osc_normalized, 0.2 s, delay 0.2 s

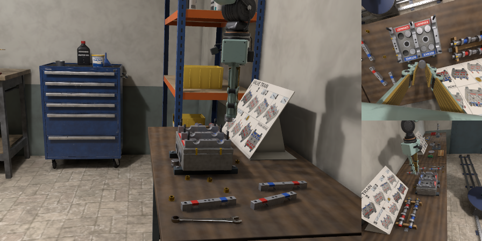R 387 -868 201, 0 -1 -100, 93 -36 1, 26. Base. Camera -716 -543 427, 96 -13 -23, -12 -99 3

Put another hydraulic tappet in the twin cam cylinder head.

[-0.026, 0.025, 0.000, -0.005, -0.003, -0.442, 0.80, 0.000, 0.000, 0.000]
